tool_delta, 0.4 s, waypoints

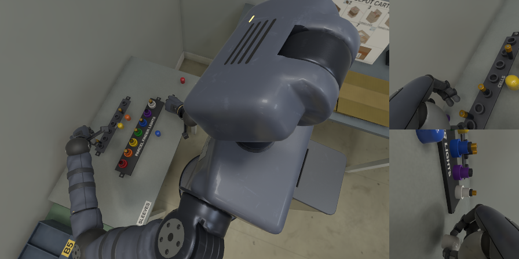R -89 883 460, 13 70 70, -98 0 19, 11, tips 16 28 124, 15 64 125, 7 45 63, -10 43 56, -22 42 51. L -445 841 255, 0 100 0, 63 0 -78, 35, tips 15 -21 124, 24 -72 125, 7 -72 126, -10 -40 66, -21 -39 60. Base. Camera 1777, 0 94 34, 100 0 0

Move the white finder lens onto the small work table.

R506500505498496500489t501511497i501490498m500500500r500500500l501500500 L500500500500500500499t500500500i500500500r500500500l500500500
